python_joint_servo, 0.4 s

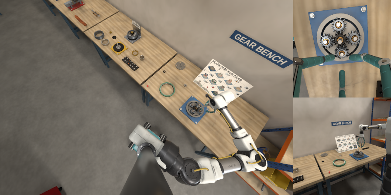R joints 75 51 -82 110 80 -90 103, 554 -235 148, 0 0 -100, 71 -71 0, 39, tips 0 -26 199, 22 13 199, -22 13 199. Torso joints 475. Base. Camera 23 25 1125, 29 22 -93, 60 -80 -1
arm.servo_j([1.311, 0.889, -1.434, 1.916, 1.389, -1.565, 1.799])
arm.gripper.move(0.039)
arm.move_thumb(0.000, -0.026, 0.199)
arm.move_index(0.022, 0.013, 0.199)
arm.move_middle(-0.022, 0.013, 0.199)
torso.move(0.475)
base.move(0.000, 0.000, 0.000)

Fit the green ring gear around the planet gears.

arm.gripper.move(0.175)
arm.move_thumb(0.000, -0.117, 0.187)
arm.move_index(0.105, 0.061, 0.184)
arm.move_middle(-0.105, 0.060, 0.184)
